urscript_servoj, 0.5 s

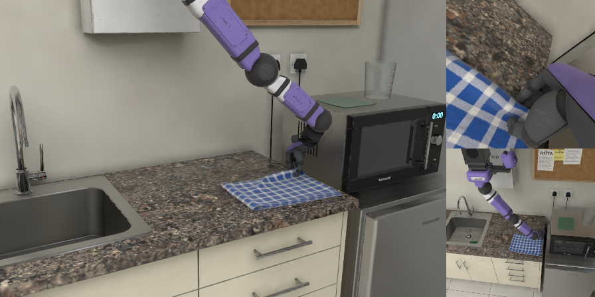R joints 16 33 26 -60 -51 -50, 458 41 917, -1 -5 -100, 8 100 -5, 20, tips 15 31 121, 21 65 122, 4 66 123, -13 65 119, -28 66 107. Torso joints 551. Base. Camera -535 -1159 1451, 48 83 -28, 87 -50 1
servoj([0.2829, 0.5830, 0.4596, -1.0539, -0.8837, -0.8778])
rq_move(202)
set_thumb([0.015, 0.031, 0.121])
set_index([0.021, 0.065, 0.122])
set_middle([0.004, 0.066, 0.123])
set_ring([-0.013, 0.065, 0.119])
set_little([-0.028, 0.066, 0.107])
set_torso([0.551])
set_base([0.000, 0.000, 0.0000])

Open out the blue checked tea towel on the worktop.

servoj([0.2835, 0.5763, 0.4835, -1.0749, -0.8904, -0.8535])
rq_move(255)
set_thumb([0.021, 0.070, 0.101])
set_index([0.020, 0.038, 0.114])
set_middle([0.005, 0.051, 0.118])
set_ring([-0.013, 0.057, 0.119])
set_little([-0.028, 0.059, 0.107])
